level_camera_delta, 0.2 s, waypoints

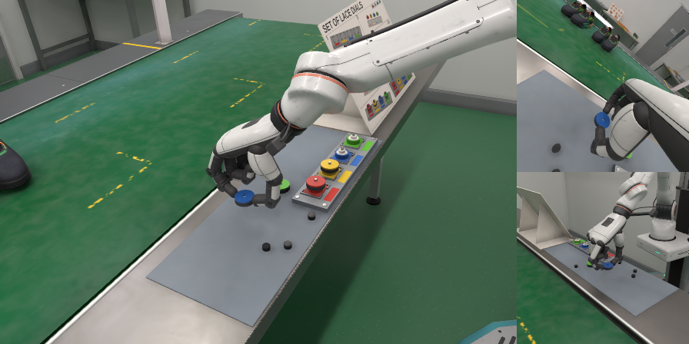R -56 509 683, -3 100 2, -85 -4 52, 19, tips 25 38 155, 24 94 157, 9 62 100, -14 58 89, -30 57 80. Camera 551, -3 55 84, 100 6 0

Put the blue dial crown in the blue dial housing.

R569490562500500499499t500501500i500499500m500500501r501499500l501500500
